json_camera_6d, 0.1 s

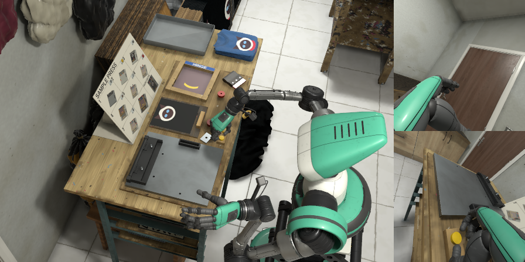R 103 31 2037, -6 63 77, -79 45 -43, 18, tips 16 22 106, 18 65 107, 7 43 73, -10 40 65, -21 39 58. L -11 208 1347, -92 -26 28, 36 -36 86, 96, tips 15 12 123, 21 -106 124, 4 -106 125, -13 -107 122, -28 -104 102. Base. Camera 1640, 4 -62 -78
{"right": {"position": [0.103, 0.031, 2.037], "rotation": [0.615, 0.633, -0.471, -0.786, 0.446, -0.428], "gripper": 0.018, "thumb": [0.016, 0.022, 0.106], "index": [0.018, 0.065, 0.107], "middle": [0.007, 0.043, 0.073], "ring": [-0.010, 0.040, 0.065], "little": [-0.021, 0.039, 0.058]}, "left": {"position": [-0.011, 0.208, 1.347], "rotation": [0.124, -0.895, -0.428, 0.364, -0.360, 0.859], "gripper": 0.096, "thumb": [0.015, 0.012, 0.123], "index": [0.021, -0.106, 0.124], "middle": [0.004, -0.106, 0.125], "ring": [-0.013, -0.107, 0.122], "little": [-0.028, -0.104, 0.102]}, "base": [0.000, 0.000, 0.000]}

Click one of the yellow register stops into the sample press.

{"right": {"position": [0.103, 0.018, 2.020], "rotation": [0.614, 0.633, -0.471, -0.786, 0.443, -0.431], "gripper": 0.016, "thumb": [0.016, 0.024, 0.106], "index": [0.017, 0.070, 0.108], "middle": [0.006, 0.043, 0.074], "ring": [-0.010, 0.040, 0.066], "little": [-0.021, 0.039, 0.059]}, "left": {"position": [-0.010, 0.209, 1.346], "rotation": [0.124, -0.895, -0.428, 0.364, -0.360, 0.859], "gripper": 0.096, "thumb": [0.015, 0.012, 0.123], "index": [0.021, -0.106, 0.124], "middle": [0.004, -0.106, 0.125], "ring": [-0.013, -0.107, 0.122], "little": [-0.028, -0.104, 0.102]}, "base": [0.000, 0.000, 0.000]}
